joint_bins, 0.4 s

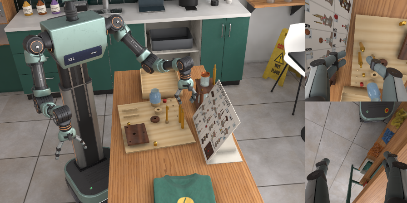R joints 10 8 104 8 -114 -88, 458 -275 116, 0 0 -100, 0 100 0, 126, tips 0 -75 146, 12 74 147, -12 74 147. L joints 29 26 85 24 -113 66, 548 404 196, 4 1 -100, -37 -93 -3, 48, tips 0 33 146, 12 -32 146, -12 -32 147. Torso joints 809. Base. Camera 1753 -603 1230, -70 45 -55, 56 82 -4

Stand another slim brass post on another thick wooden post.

128 128 128 128 128 128 255 128 128 128 128 128 128 128 128 128 127 115 122 115 129 128 97 128 128 128 128 128 128 128 128 128 128 128 128 128
